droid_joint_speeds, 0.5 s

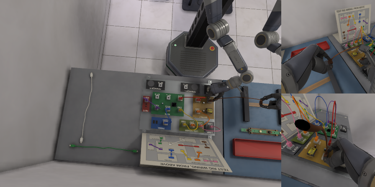R joints -38 49 3 28 -52 -89 142, 594 -35 46, 46 -10 -88, -2 -99 11, 6, tips 17 33 124, 16 62 126, 6 45 63, -10 43 56, -22 42 51. L joints 1 41 24 72 25 -86 -13, 618 195 182, -4 -53 -85, -100 8 0, 8, tips 15 -31 125, 16 -62 126, 7 -45 63, -10 -43 56, -22 -42 51. Torso joints 649. Base. Camera 884 -447 1206, -24 -2 -97, -10 100 1

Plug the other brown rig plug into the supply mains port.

[0.00, -0.02, 0.00, 0.08, 0.00, -0.04, -0.05, 1.00, -0.004, -0.053, 0.022, -0.010, 0.056, 0.026, 0.000, 0.000, 0.000, 0.000, 0.000, 0.000, 0.000, 0.000, 0.000, 0.00, 0.00, 0.00, 0.01, 0.00, 0.00, 0.00, 1.00, 0.000, 0.000, 0.000, 0.000, 0.000, 0.000, 0.000, 0.000, 0.000, 0.000, 0.000, 0.000, 0.000, 0.000, 0.000, 0.000, 0.000, 0.000, 0.000]
